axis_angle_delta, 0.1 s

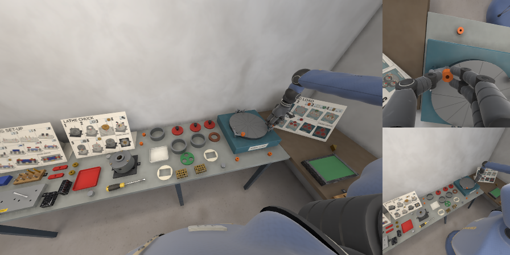R 661 -750 179, 1 -1 -100, -11 99 -1, 14, tips 0 -19 176, 15 18 178, -15 17 178. Base. Head -12 46. Camera 134 -28 849, 68 -14 -72, -21 -98 -1

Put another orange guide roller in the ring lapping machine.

position: 0.0 0.0 -0.1; rotation: -1.00 0.07 -0.06 0.1; gripper: 0.0; thumb: 0.0 0.9 -0.3; index: 0.0 -0.9 -0.3; middle: 0.0 -0.7 -0.2
base: 0.0 0.0 0.0
head: 0.2 0.1
